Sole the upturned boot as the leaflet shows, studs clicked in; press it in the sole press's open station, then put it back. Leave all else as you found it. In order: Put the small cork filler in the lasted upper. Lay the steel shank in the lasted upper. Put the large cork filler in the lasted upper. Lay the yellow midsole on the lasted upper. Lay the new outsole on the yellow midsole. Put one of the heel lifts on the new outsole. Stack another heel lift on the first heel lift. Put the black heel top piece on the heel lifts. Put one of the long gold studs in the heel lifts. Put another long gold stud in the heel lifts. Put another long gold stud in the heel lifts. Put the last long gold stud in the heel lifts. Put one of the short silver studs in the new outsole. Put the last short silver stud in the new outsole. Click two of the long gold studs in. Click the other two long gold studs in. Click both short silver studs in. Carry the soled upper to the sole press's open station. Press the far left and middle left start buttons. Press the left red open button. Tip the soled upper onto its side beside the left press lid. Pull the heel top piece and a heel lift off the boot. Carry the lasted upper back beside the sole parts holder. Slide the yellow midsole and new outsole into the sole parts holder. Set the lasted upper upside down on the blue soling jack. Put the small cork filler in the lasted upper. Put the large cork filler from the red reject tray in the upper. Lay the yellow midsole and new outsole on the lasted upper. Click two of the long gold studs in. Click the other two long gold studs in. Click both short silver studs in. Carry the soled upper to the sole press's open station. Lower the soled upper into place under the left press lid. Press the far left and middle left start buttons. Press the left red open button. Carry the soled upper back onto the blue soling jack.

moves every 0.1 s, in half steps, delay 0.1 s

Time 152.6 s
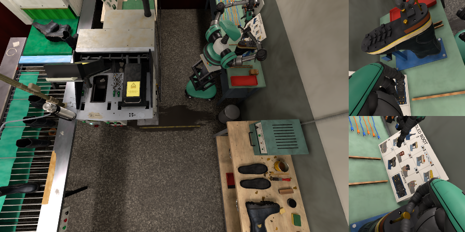C574 R707832593501600501567499574003t518532606i519556608m507545562r490543556l478542551e719783492 L716829652490597522461476589071t515512623i515396624m506457574r490460566l479461559e637802672

R498510499
R500512500
R500520500
R499526497
R499530497
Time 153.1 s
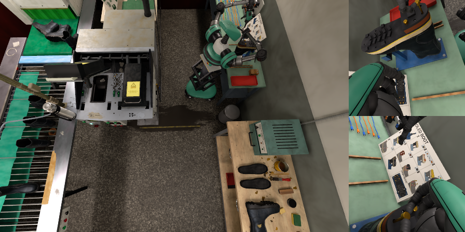C574 R707836593502600502567497574003t518532606i519556608m507545562r490543556l478542551e720784492 L716829652490597522461476589071t515512623i515396624m506457574r490460566l479461559e637802672

R499528497t499502499i501495497
R498518499t500501500i501498499
Rt500499500i500501500
Rt500498500i500501500
Rt500497500i499502500
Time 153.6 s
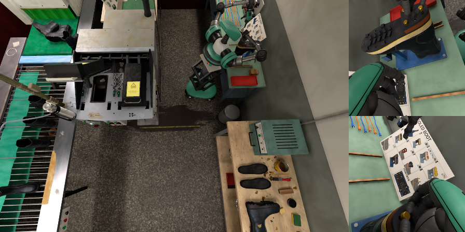C574 R707840593502600502567497574005t517531607i519557608m507545562r490543556l478542551e721786493 L716829652490597522461476589071t515512623i515396624m506457574r490460566l479461559e637802672

Rt500497500i499502499
Rt500495500i499506500m500500502r500499501l500499501
Rt500498500i499507500m500499506r500499502
Rt500501500m500499508r500498506l501498505
Rm500499507r500499504l501499504
